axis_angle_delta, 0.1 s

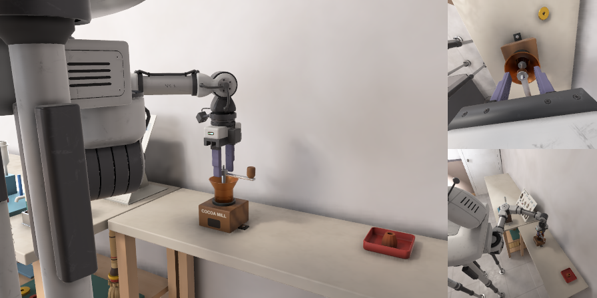R 661 176 152, 1 1 -100, 97 23 1, 48. Base. Camera -24 -544 425, 67 71 -21, 72 -69 -1

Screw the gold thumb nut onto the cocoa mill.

position: 0.0 0.0 0.3
base: 0.0 0.0 0.0
